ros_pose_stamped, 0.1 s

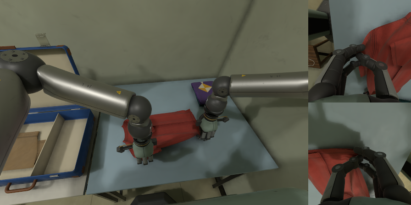R 420 -297 802, -9 0 -100, -99 -7 9, 0, tips 0 0 141, 23 -5 141, 0 15 149, -23 -3 142. L 337 7 835, -5 0 -100, 100 6 -5, 0, tips 0 0 140, 23 4 141, 0 -15 148, -23 4 142. Base. Head -7 49. Camera 132 -11 1426, 65 -8 -75, -12 -99 0
right_pose: {position: {x: 0.4203, y: -0.2969, z: 0.8019}, orientation: {x: 0.729, y: -0.683, z: -0.030, w: 0.032}}
right_gripper: {position: 0.0000}
right_thumb: {thumb_x: 0.0000, thumb_y: 0.0002, thumb_z: 0.1405}
right_index: {index_x: 0.0230, index_y: -0.0046, index_z: 0.1415}
right_middle: {middle_x: 0.0000, middle_y: 0.0148, middle_z: 0.1488}
right_ring: {ring_x: -0.0230, ring_y: -0.0027, ring_z: 0.1424}
left_pose: {position: {x: 0.3368, y: 0.0069, z: 0.8345}, orientation: {x: -0.685, y: -0.728, z: 0.019, w: 0.020}}
left_gripper: {position: 0.0000}
left_thumb: {thumb_x: 0.0000, thumb_y: -0.0002, thumb_z: 0.1404}
left_index: {index_x: 0.0230, index_y: 0.0039, index_z: 0.1414}
left_middle: {middle_x: 0.0000, middle_y: -0.0150, middle_z: 0.1484}
left_ring: {ring_x: -0.0230, ring_y: 0.0036, ring_z: 0.1419}
base: {forward: 0.0000, left: 0.0000, turn_left: 0.000}
head: {pan: -0.120, tilt: 0.851}

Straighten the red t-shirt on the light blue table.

right_pose: {position: {x: 0.4211, y: -0.2967, z: 0.8049}, orientation: {x: 0.729, y: -0.682, z: -0.041, w: 0.039}}
right_thumb: {thumb_x: 0.0000, thumb_y: 0.0129, thumb_z: 0.1327}
right_middle: {middle_x: 0.0000, middle_y: -0.0056, middle_z: 0.1403}
right_ring: {ring_x: -0.0230, ring_y: -0.0050, ring_z: 0.1415}
left_pose: {position: {x: 0.3457, y: 0.0061, z: 0.8439}, orientation: {x: -0.685, y: -0.728, z: 0.024, w: 0.027}}
left_gripper: {position: 0.0004}
left_thumb: {thumb_x: 0.0000, thumb_y: -0.0122, thumb_z: 0.1331}
left_index: {index_x: 0.0230, index_y: 0.0041, index_z: 0.1414}
left_middle: {middle_x: 0.0000, middle_y: 0.0060, middle_z: 0.1401}
left_ring: {ring_x: -0.0230, ring_y: 0.0046, ring_z: 0.1409}
base: {forward: 0.0002, left: -0.0002, turn_left: 0.000}
head: {pan: -0.119, tilt: 0.849}
